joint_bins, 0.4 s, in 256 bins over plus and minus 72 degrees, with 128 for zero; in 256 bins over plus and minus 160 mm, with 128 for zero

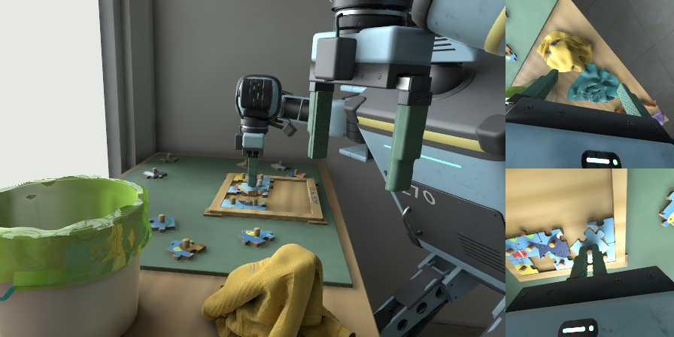R joints 121 78 -71 138 99 -100 89, 370 -323 76, 0 0 -100, 48 88 0, 10. L joints 147 36 -74 94 109 -115 64, 508 187 261, 0 0 -100, 0 100 0, 110. Torso joints 231. Base. Camera 757 473 348, -42 -87 -26, -90 43 4

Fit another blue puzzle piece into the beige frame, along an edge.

125 158 128 120 127 132 132 0 128 128 128 128 128 128 128 255 127 128 128 128
